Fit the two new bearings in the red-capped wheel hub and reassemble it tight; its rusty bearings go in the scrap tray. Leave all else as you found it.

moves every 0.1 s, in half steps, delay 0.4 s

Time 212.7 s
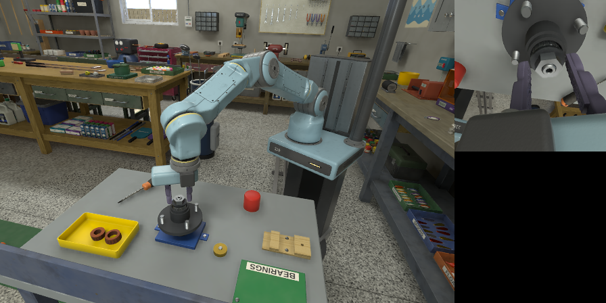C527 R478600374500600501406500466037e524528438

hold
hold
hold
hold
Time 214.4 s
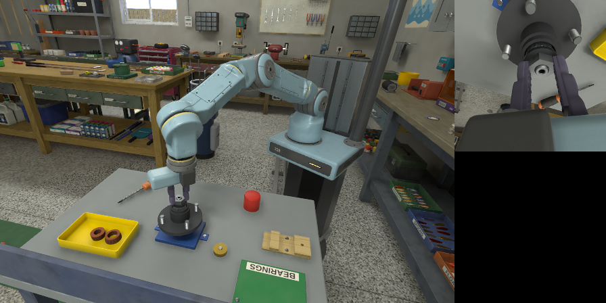C527 R476600374500600501410500456024e523529439

R501500496498538500500
R501500496500538500500
R501500496500538500500
R502500498500538500500
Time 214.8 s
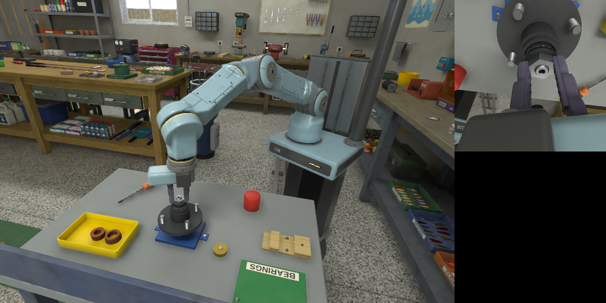C527 R476600373500600501401500483024e524530437

R500500500500500500500
hold
hold
hold
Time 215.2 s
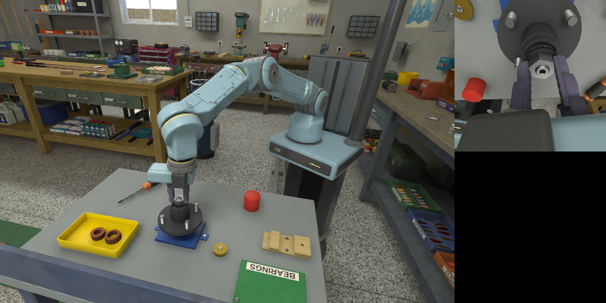C527 R476600372499600500400499509025e525530436

hold
R500500502500502500500
R500500502500512500500
R501500504500524498500
R501500504500522498500
hold
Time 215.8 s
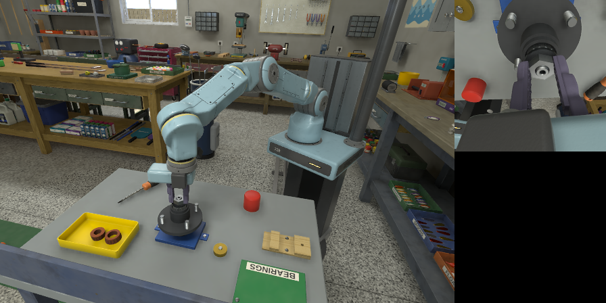C527 R476600372499600500400499506024e525530436

hold
R500498502500500500500
hold
hold
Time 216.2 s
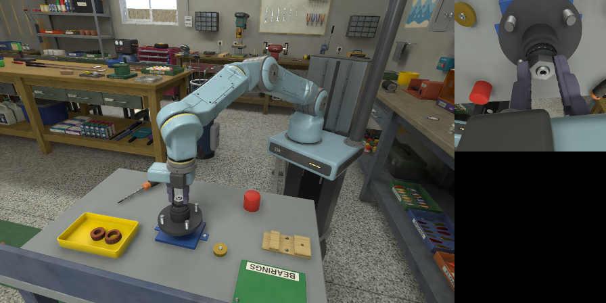C527 R476600372500600499401500514025e525530436

hold
R500500500500500500500
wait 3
R500500500500502500512
hold
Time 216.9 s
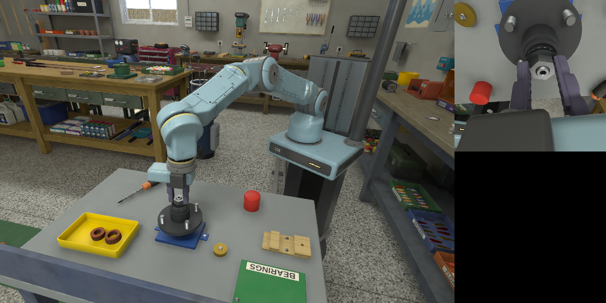C527 R476600372500600499401500514025e525531436

hold
hold
hold
hold
R505498503500502500500
